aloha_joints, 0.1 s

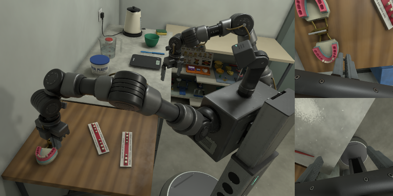R joints 150 -14 -130 90 -28 57 -154, 453 61 120, 0 0 -100, 0 -100 0, 110. L joints -10 132 -28 73 -63 51 17, 310 750 88, 0 -1 -100, -88 -48 0, 7. Torso joints 570. Base. Camera -297 838 774, 61 -51 -61, -58 -81 10
[-0.173, 2.300, -0.494, 1.273, -1.105, 0.893, 0.301, 0.06, 2.610, -0.238, -2.271, 1.570, -0.490, 0.992, -2.696, 1.00, 0.570, 0.000, 0.000, 0.000]

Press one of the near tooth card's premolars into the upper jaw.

[-0.301, 2.296, -0.511, 1.127, -1.037, 0.989, 0.190, 0.04, 2.610, -0.238, -2.270, 1.571, -0.490, 0.993, -2.696, 1.00, 0.570, 0.000, 0.000, 0.000]
